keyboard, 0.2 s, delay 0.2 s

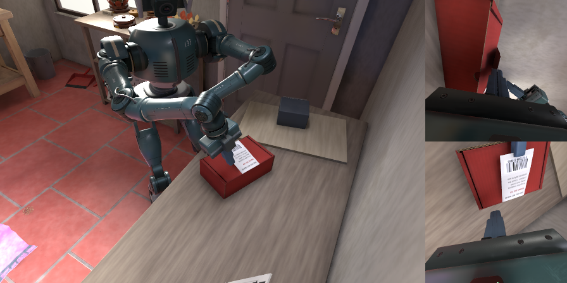R 62 591 590, 33 94 5, 74 -29 60, 0. L 67 639 720, 58 18 -80, 11 -98 -14, 0. Base. Camera 742, 1 66 75, 100 -2 0

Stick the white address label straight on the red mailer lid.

R> d25 f11 w22 L> a2 w2
